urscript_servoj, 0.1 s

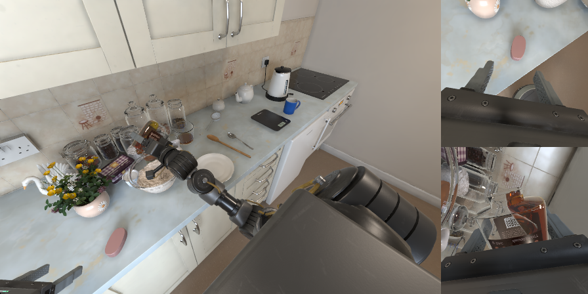R joints 18 10 -17 111 4 -36 68, 673 -185 238, 98 17 0, -9 54 84, 87. L joints 90 47 -105 140 -46 -37 -58, 447 151 163, 45 -46 -77, -71 -71 1, 72. Torso joints 862. Camera 112 -57 655, 55 -50 -67, -68 -74 0
servoj([0.3055, 0.1663, -0.2929, 1.9291, 0.0749, -0.6245, 1.1872]) # right
rq_move(53) # right
servoj([1.5764, 0.8258, -1.8323, 2.4352, -0.8095, -0.6403, -1.0123]) # left
rq_move(88) # left
set_torso([0.862])

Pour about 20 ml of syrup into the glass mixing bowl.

servoj([0.3056, 0.1664, -0.2931, 1.9303, 0.0751, -0.6254, 1.1870]) # right
rq_move(75) # right
servoj([1.5764, 0.8262, -1.8324, 2.4360, -0.8095, -0.6410, -1.0121]) # left
